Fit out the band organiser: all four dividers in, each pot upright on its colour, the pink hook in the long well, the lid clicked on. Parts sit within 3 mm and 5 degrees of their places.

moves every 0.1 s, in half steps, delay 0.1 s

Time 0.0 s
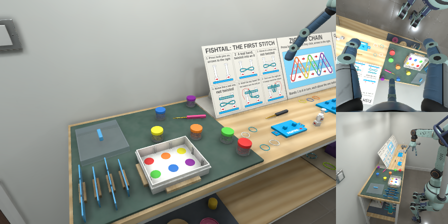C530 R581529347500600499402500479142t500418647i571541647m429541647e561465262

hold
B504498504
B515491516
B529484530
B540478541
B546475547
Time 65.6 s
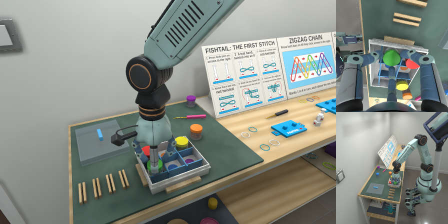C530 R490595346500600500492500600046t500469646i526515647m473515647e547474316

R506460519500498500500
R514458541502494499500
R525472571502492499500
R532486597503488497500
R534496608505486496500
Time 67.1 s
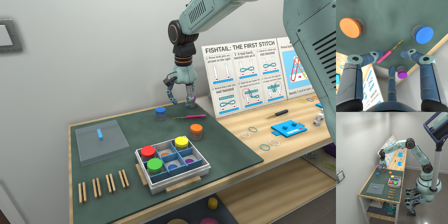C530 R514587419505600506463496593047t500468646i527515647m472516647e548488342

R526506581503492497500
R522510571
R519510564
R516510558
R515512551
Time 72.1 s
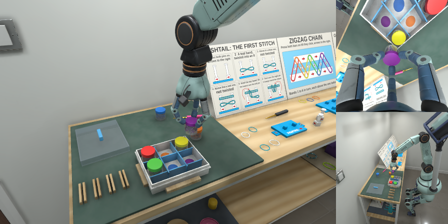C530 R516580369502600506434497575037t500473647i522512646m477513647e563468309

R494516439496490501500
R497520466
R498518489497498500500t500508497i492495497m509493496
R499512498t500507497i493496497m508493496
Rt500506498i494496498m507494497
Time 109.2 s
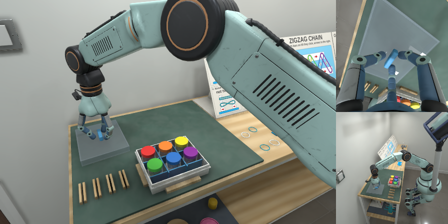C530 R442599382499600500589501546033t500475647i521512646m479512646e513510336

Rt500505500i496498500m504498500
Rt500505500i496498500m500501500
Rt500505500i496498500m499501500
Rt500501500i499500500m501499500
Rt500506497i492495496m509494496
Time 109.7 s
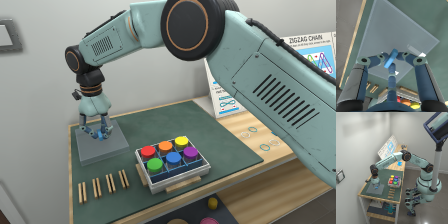C530 R442599382499600500589501546020t500483647i516509647m484510647e513510336

Rt500512494i485491491m517490491
Rt500516492i482489488m520488488
Rt500515492i487490491m514490491
Rt500517491i491490494m509489493
Ri492490494
Ri492489494m508488493
Rt500515492i488490492m512489491
hold
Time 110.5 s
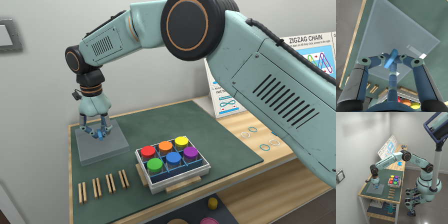C530 R442599382499600500589501546008t500485646i507507643m493507643e513510336

R500492500
R500476500
R500456500
R500436500
R506432498499496498500
R516446494499490498500
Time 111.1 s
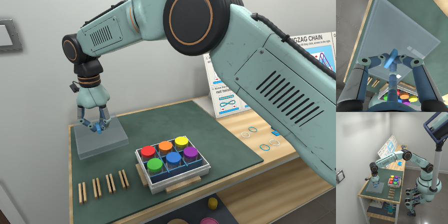C530 R442590382499600500589501546007t500485646i507507643m494507643e514507335

R535464485499474498500
R563482471499454498500
R583492464497438500500
R595496459497428500500
R598498457496426498500
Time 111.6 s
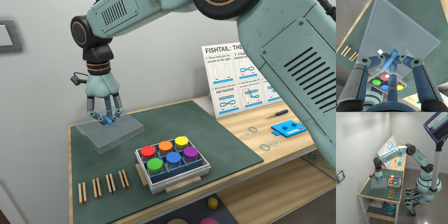C530 R455582376500600499569501573007t500485646i506507643m494507643e525493331

R598500457496426498500
R599500455496426498500
R599498455496426498500
R592498459494430500500
R583498464494436500500
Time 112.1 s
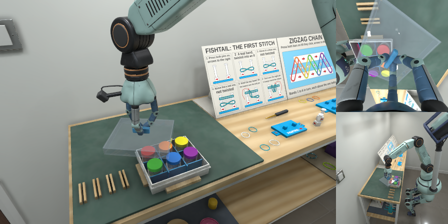C530 R485581363501600496498504600007t500485646i506507643m494507643e548475319

R570502471497446500500
R554510477497458500500
R534516484497474500500
R516520494499488498500
R504516499
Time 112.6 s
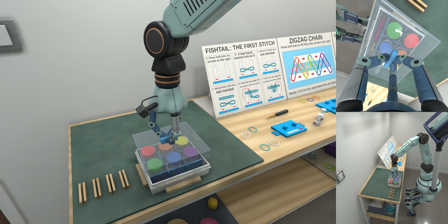C530 R500583357502600494460506591007t500485646i506507643m494507643e555471314

hold
hold
hold
R502504499501500502500
R500508497503500503500
R500510497
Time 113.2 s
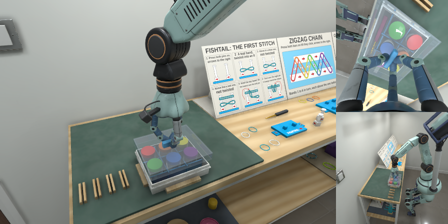C530 R501586356502600495458506591007t500485646i506507643m494507643e554471315

R500512500
R500514500
R500514500
R500514500
R500514500
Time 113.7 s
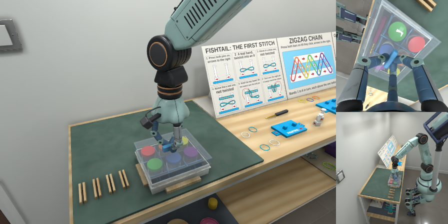C530 R501589356502600495458505591007t500485646i506507643m494507643e553472316

R500512500
R500508500
R500504500
hold
hold
R500506500
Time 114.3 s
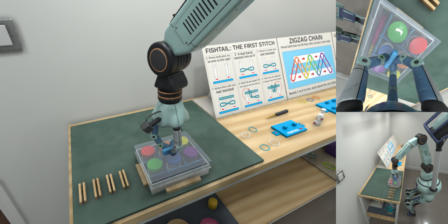C530 R501592356501600495458505591007t500485646i506507643m494507643e552473317

R500512500
R500516500
R500520500
R500522500
R500522500
hold
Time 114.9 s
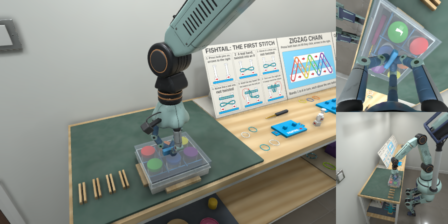C530 R501593356501600495459505591007t500485645i506508643m494508643e552473317

hold
R500514500
R500506500
R500500500
R500496500
R500494500
R500492500
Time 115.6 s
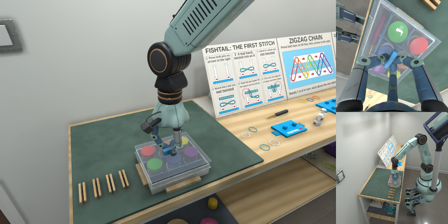C530 R501592356502600495459505591007t500485646i506507643m494507643e552473317

hold
hold
hold
hold
R500500500
R500504500
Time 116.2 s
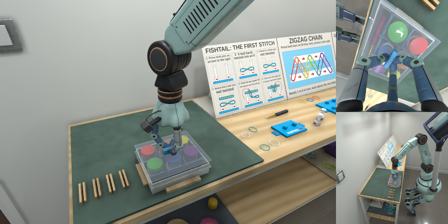C530 R501592356501600496458505591007t500484646i506507643m494507643e552473317

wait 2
Rt500512495i492493494m509492494
R500498500t500504498i497497498m503497498
R500496500t500499500i501500500m499500500
R500496500t500497500i503501500m497501500
R500494500t500496500i504502500m496502500
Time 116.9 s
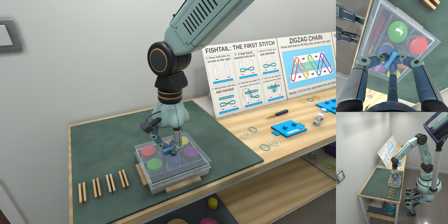C530 R501592356501600495458505591009t500483646i507508643m493508644e552473317

R499490498t500483500i520509502m480509502
R500478497t500472500i530515503m470515502
R502462499t500474500i529514502m471514502
R501444502i519509501
R500430500m491504500
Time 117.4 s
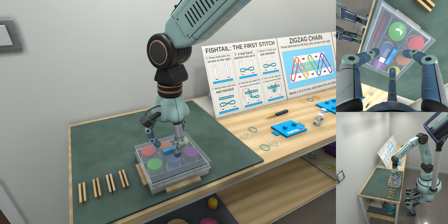C530 R501587356501600496458504591066t500456647i534521646m466521646e555471315

R500420500
R500418500i502501500m498501500
R500428500
R500442500
R500458500
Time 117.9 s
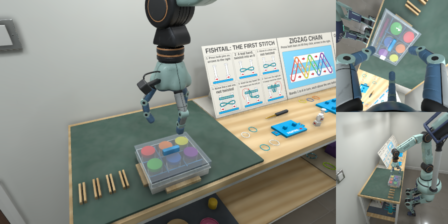C530 R501566356501600496458504591083t500450646i543525647m457525646e562468308

R500476500
R500490500
hold
hold
hold
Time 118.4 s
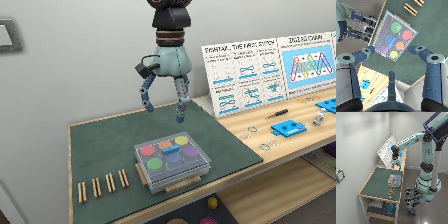C530 R501560356501600496458505591084t500450646i543525647m457525646e564467306

hold
hold
hold
hold
hold
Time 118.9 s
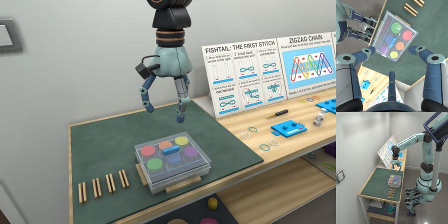C530 R501560356501600496458505591084t500450646i543525647m457525646e564467306

hold
hold
hold
hold
hold
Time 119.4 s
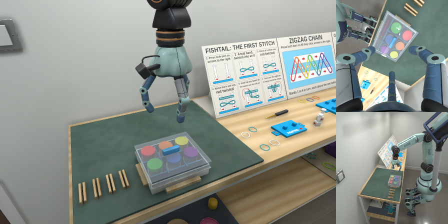C530 R501560356501600496458505591084t500450646i543525647m457525646e564467306

done
